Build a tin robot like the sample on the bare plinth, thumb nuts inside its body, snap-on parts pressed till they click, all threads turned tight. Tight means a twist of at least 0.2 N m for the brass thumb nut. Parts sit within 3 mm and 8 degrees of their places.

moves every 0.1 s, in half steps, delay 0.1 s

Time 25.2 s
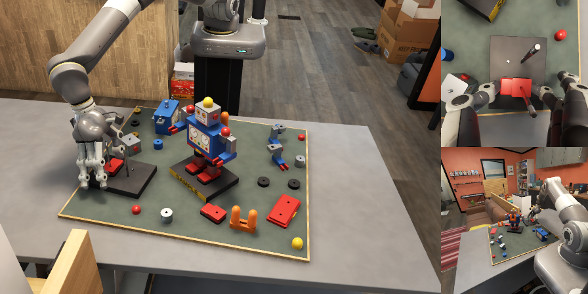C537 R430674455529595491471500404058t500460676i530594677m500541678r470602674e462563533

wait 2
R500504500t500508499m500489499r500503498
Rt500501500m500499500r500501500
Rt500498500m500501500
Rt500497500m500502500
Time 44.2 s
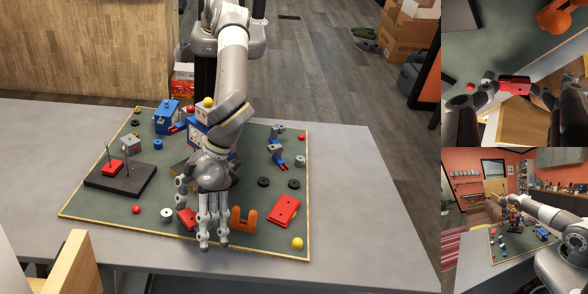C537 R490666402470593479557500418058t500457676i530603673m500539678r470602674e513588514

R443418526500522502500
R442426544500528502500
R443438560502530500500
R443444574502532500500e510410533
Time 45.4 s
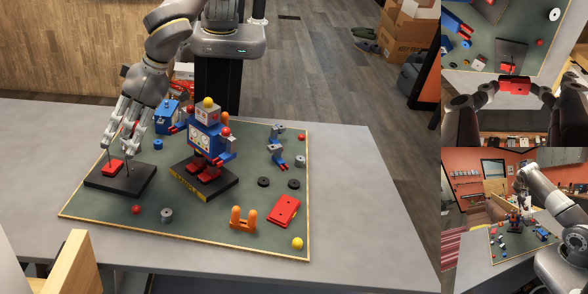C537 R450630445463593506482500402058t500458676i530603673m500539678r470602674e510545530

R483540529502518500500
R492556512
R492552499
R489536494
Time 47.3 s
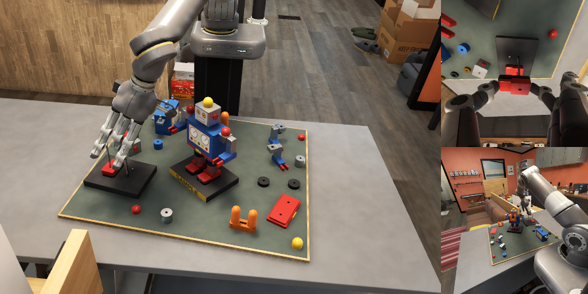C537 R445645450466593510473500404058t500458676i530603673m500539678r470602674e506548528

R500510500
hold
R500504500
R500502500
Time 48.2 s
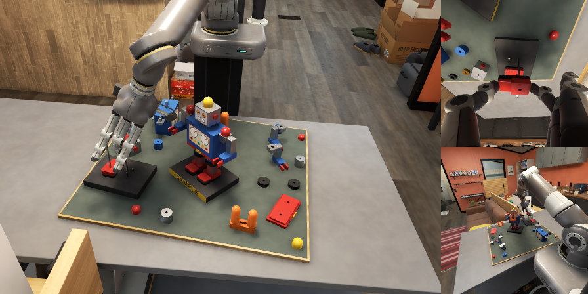C537 R445647450466594510472500404058t500457676i530603673m500539678r470602674e506549528

R500510500
R500512500
R500510500
R500510500
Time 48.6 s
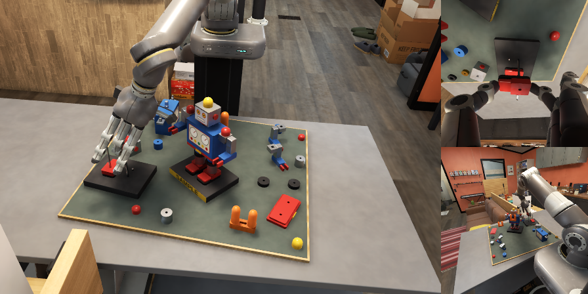C537 R445649450466594510472500404058t500457676i530603673m500539678r470602674e506550527

hold
hold
R500504500
R498500498
R500500498
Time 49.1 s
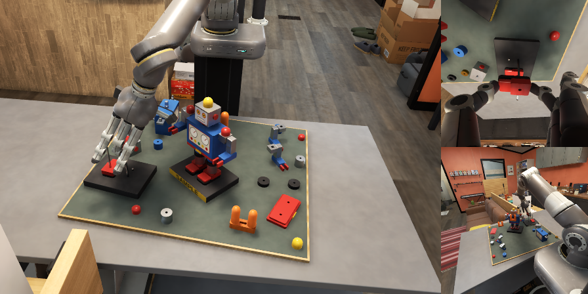C537 R445649450466594509472500404058t500457676i530603673m500539678r470602674e506550527

hold
R502502498
R502502500
hold
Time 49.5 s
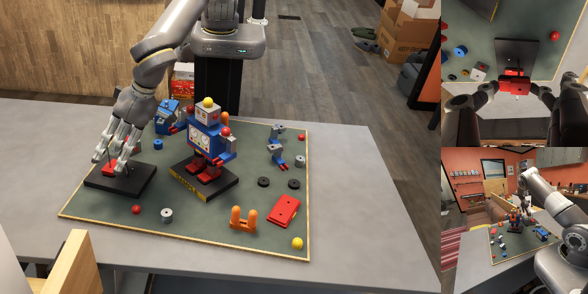C537 R445649449466594510472500404058t500457676i530603673m500539678r470602674e506550527

R500504502
hold
R498504500
R498508500
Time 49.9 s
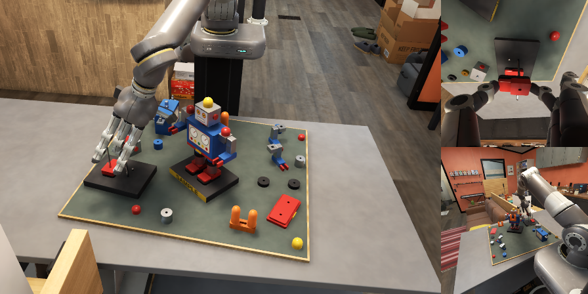C537 R445649450466594510472500404058t500457676i530603673m500539678r470602674e506550527

R500508498
hold
hold
hold
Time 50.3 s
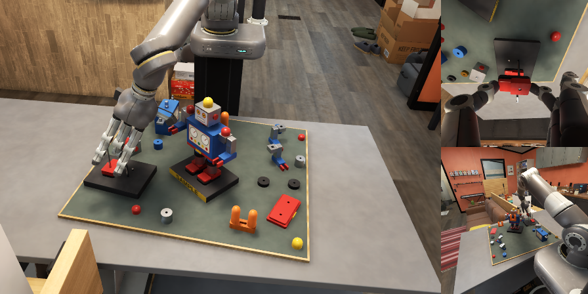C537 R445650450466594510472500404058t500457676i530603673m500539678r470602674e506550527

R500506500
R500516500
R500532500
R500544500
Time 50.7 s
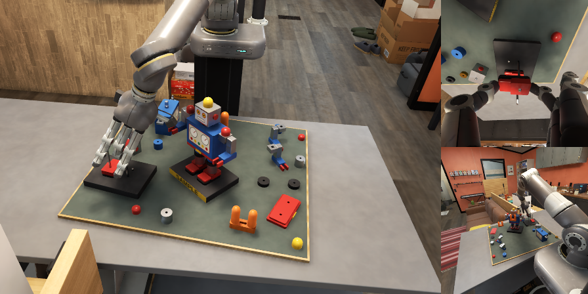C537 R445653450466594510472500404058t500457676i530603673m500539678r470602674e506551526

R500554500
R500560500
R500560500
R500554500
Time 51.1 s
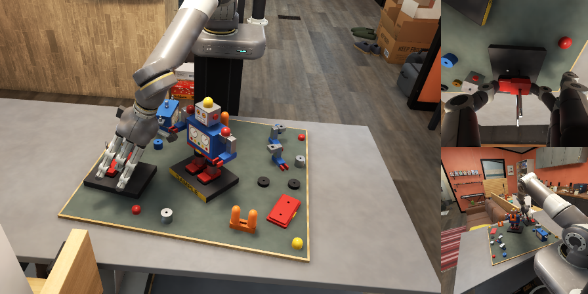C537 R445665450466594510472500404058t500457676i530603673m500539678r470602674e506556524

R500542500
R500530500
R500518500
hold
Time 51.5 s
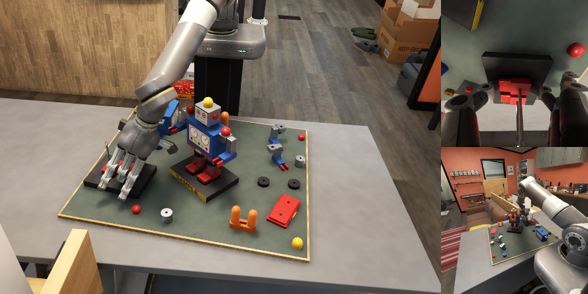C537 R445674450466594510472500404058t500457676i530603673m500539678r470602674e505561521

R500502500
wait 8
R502502498
R502504498
R502506498
hold
R502508498
hold
hold
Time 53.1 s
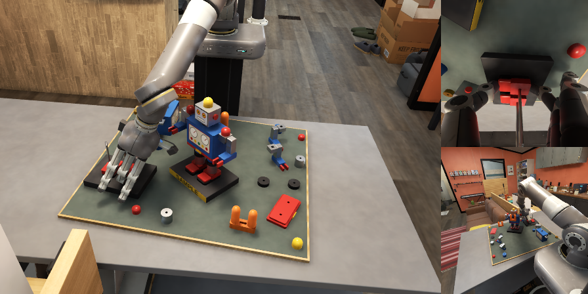C537 R445674449466594510472500404058t500457676i530603673m500538678r470602674e505562521

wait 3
R502504500
R502500500
hold
hold
Rt500508499i500503499m500489498r500503498
Rt500499500i500501500m500499500r500501500
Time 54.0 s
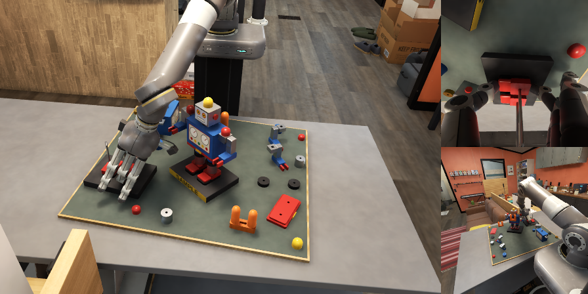C537 R445674449466594510472500404058t500457676i530603673m500539678r470602674e505562521

Rt500498500m500501500
Rt500497500m500502500
Rt500497500m500504500
Rt500493500i500506496m500509500r500507496
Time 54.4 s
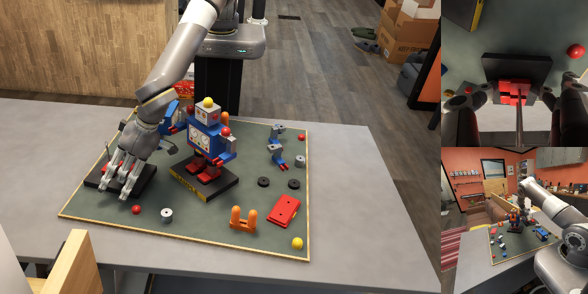C537 R445674449466594510472500404063t500454676i530603674m500541678r470602674e505562521

Rt500492500i500508495m500510500r500513491
Rt500492500i500515489m500509500r500515489
Rt500497500i500511492m500507500r500514489
Rt500501500i500514489r500511491
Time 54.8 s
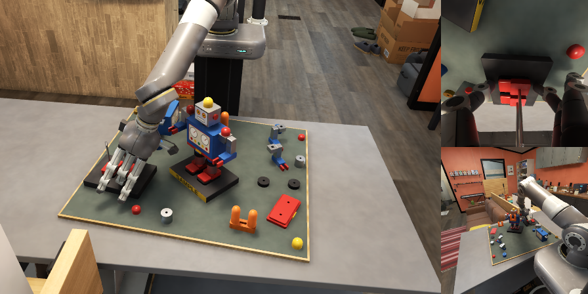C537 R445674449466594510472500404080t500447676i530610669m500550678r470615665e505562521

Ri500512490
Rm500501500r500504496
Rt500502500i500507494m500498500
Rt500511499i500503497m500483499r500497503
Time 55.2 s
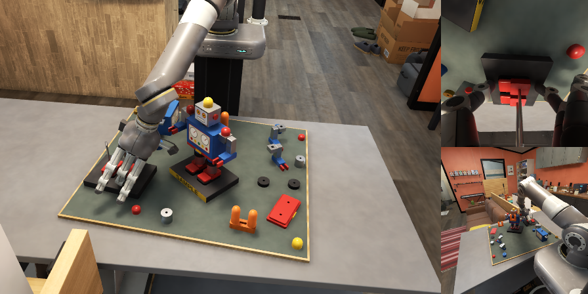C537 R445674449466594510472500404081t500448676i530619662m500553678r470623658e505562521

Rt500519498i500498501m500471496r500494505
Rt500515498i500497502m500477496
Rt500502500i500501500m500497500r500499501
Rt500492500i500505496m500510501r500505496
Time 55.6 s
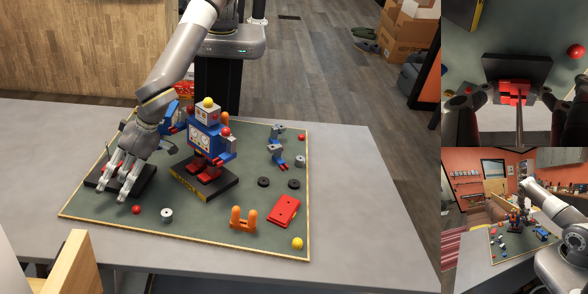C537 R445674449466594510472500404059t500456675i530619662m500539677r470618662e505562521

Rt500489500i500506495m500514501r500506495
Rt500488501m500514501
Rt500493500i500502498
Rt500497500m500506500
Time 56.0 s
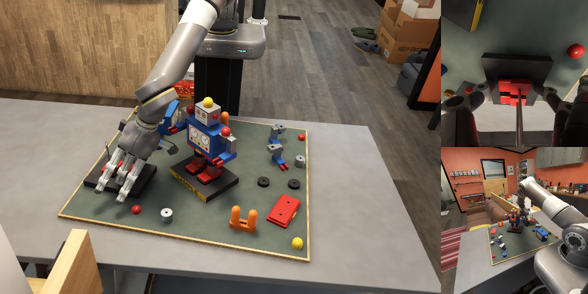C537 R445674449466594510472500404082t500446676i530624657m500552678r470624658e505562521

hold
R500494498
R502484498m500501500
R507474493500492498500m500498500
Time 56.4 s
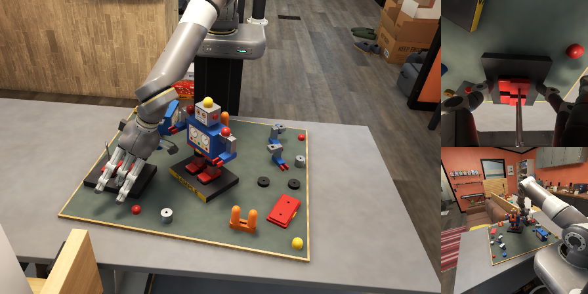C537 R445673449466594510472500404087t500445676i530625657m500555678r470624657e505561521

R517470481500480498500
R531474464499464496500m500497500
R546484448501448494500
R554492436501438494500
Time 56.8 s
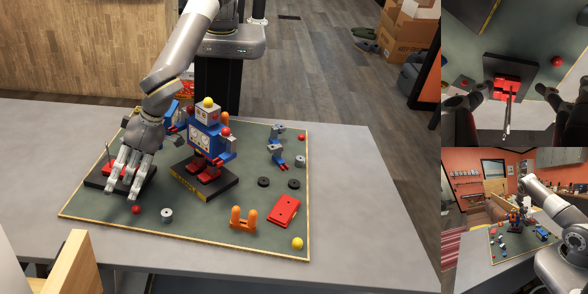C537 R450667443467594502493500400085t500445676i530625657m500553678r470624657e505557523

R559500427501430494500
R562504425501426492500
R560506423503428491500
R557506428503432493500
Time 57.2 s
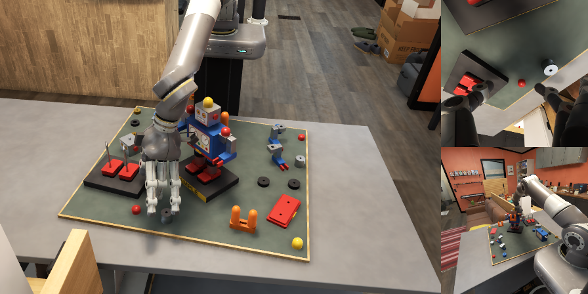C537 R464667427475596489545501411085t500445676i530625657m500553678r470624657e503559523

R550506435501438494500
R540504451501452494500
R525502467501470496500
R513502482500484498500
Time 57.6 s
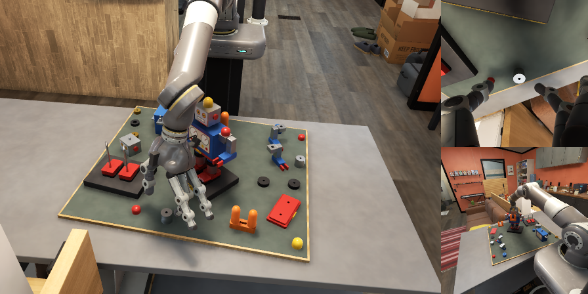C537 R474668414485597483578501437084t500445676i530625657m500553678r470624657e498568519

R505500493
hold
hold
hold
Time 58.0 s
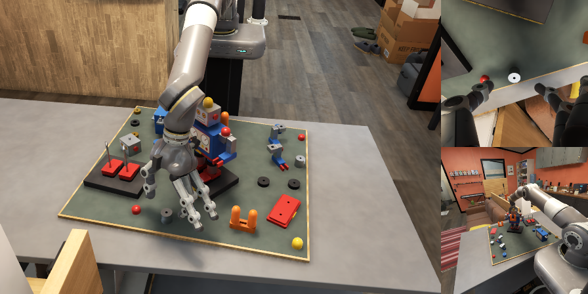C537 R475668412486597482581500441084t500445676i530625657m500553678r470624657e498571518

hold
R500500500
hold
R500500500500498500500
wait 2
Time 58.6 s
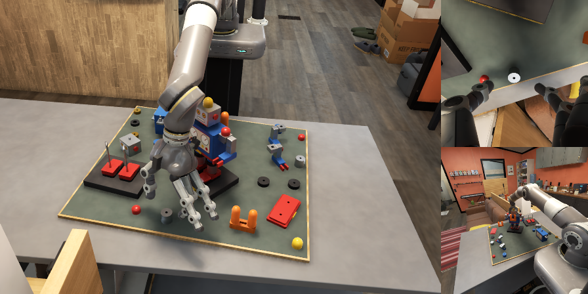C537 R475668412486597482581500441084t500445676i530625657m500553678r470624657e498571518

R500506500t500504500m500496500
R500516500t500512500m500488500
R500526500t500512500m500488500
R500532500500502500500t500512500m500488500
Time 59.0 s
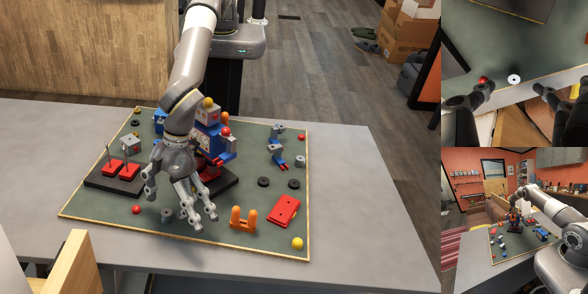C537 R475670412486597482581500441072t500451676i530625657m500546678r470624657e497572518

R500532500t500512500m500488500
R500528500t500512500m500490500
R500520502t500508499i500498502m500488498r500498502
R500514502t500502500i500500501m500497500r500500499
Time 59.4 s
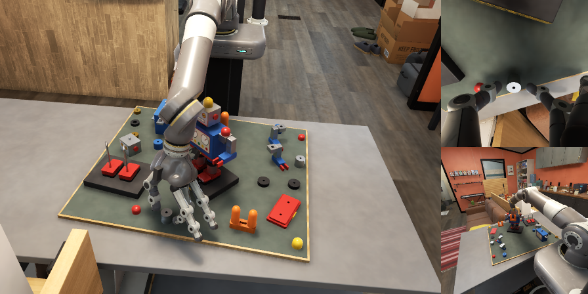C537 R475677412486597482580500441046t500464676i530625657m500533678r470624657e497576517

Rt500507499i500499501m500490498r500499501
Rt500517496i500495505m500477493r500496504
Rt500504499i500499500m500496499r500501500
Rt500497501i500503497m500509502r500501499
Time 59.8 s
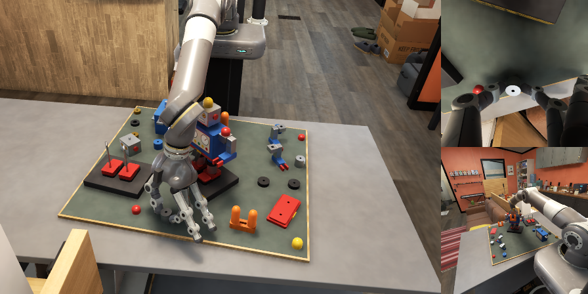C537 R475678413486597482580500441023t500472674i530621660m500519675r470623659e497576517

Rt500494501m500513503
Rt500495501
Rt500503501m500497501
Rm500496500
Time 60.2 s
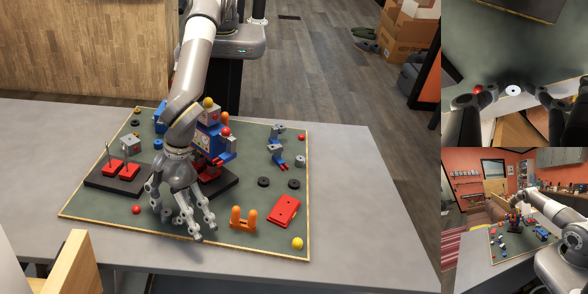C537 R475678413486597482580500441040t500468675i530625657m500531678r470624657e497576517

Rm500495500
Rt500505500m500495500
Rt500506500m500495500
Rt500506500m500495500
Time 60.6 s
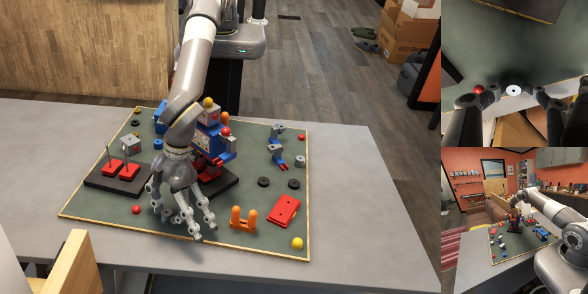C537 R475678413486597482580500441029t500473676i530625657m500525678r470625657e497576517

Rt500506500m500495500
Rt500503499i500499501m500495498r500499501
Rt500507497i500494505m500487495r500495504
Rt500511495i500493506m500481492r500493506
Rt500512495i500492506m500481493r500493506
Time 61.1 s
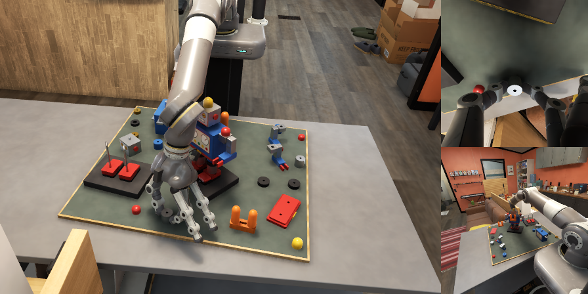C537 R475678413486597482580500441024t500476676i530623658m500523678r470623658e497576517

Rt500513495i500492506m500480493r500492506
Rt500512496i500492506r500492506
Ri500492505r500492506
R498498500i500492505r500492505
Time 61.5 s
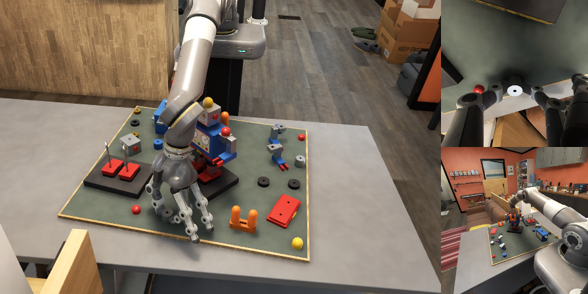C537 R475678413486597482580500441022t500477675i530613666m500522678r470614666e497576517

R496490503i500492505r500492505
R493478507i500492505
R483460521i500492505r500494503
R469448536i500492504
